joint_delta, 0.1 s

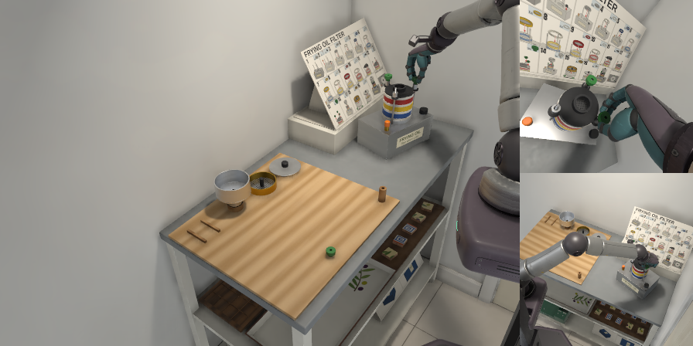R joints 76 50 14 67 6 30 -27, 356 -613 1113, 0 1 -100, 67 -75 -1, 18, tips 14 30 124, 24 61 125, 6 64 125, -10 41 57, -21 41 52. Torso joints 835. Base. Camera 198 854 1769, 39 -71 -59, -90 -42 -8

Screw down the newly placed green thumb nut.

R285482216538483462884485t503516495i499492497m499492497r499501500l500500500 B500500500
